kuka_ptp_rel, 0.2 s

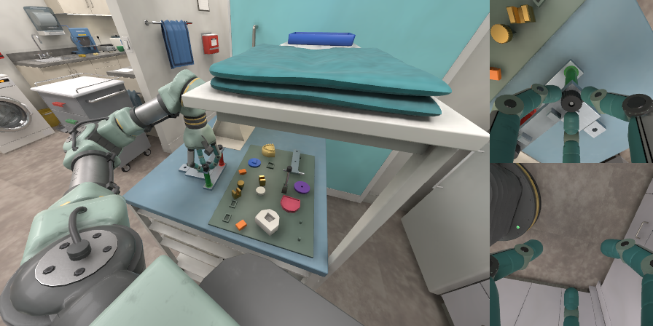R joints 86 102 -78 138 -122 116 -90, 233 -440 56, 0 0 -100, -3 -100 0, 70, tips 0 -43 147, 38 22 147, -37 21 147. L joints 73 73 -50 120 -143 149 169, 366 397 115, 0 0 -100, -100 -5 0, 26, tips 0 21 146, 19 -10 147, -19 -11 147. Torso joints 305. Base. Head 34 40. Camera 93 48 479, 63 43 -65, 56 -83 0

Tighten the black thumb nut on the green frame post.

R: GRIP(70.4)
L: PTP_REL {A1 0.03, A2 0.00, A3 -0.05, A4 -0.01, A5 0.05, A6 -0.06, A7 0.04}
L: GRIP(25.4)
